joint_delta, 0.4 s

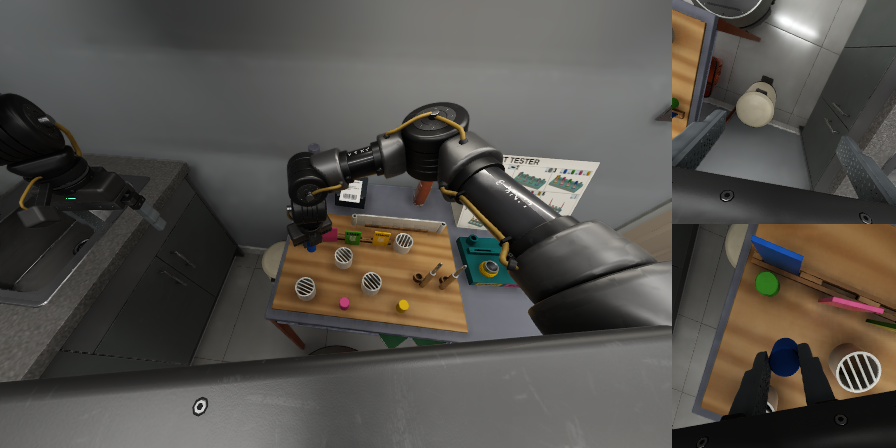R joints 86 -5 -108 91 -69 -14 -18, 475 47 122, 17 7 -98, 40 -92 0, 28. L joints 135 56 -130 125 -76 19 150, 415 395 337, 0 0 -100, 4 100 0, 110. Torso joints 886. Base. Camera 122 -5 711, 57 -4 -82, -8 -100 0

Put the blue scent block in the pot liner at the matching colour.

R512659496690489456522472 L500499500501500500501500 B500500500
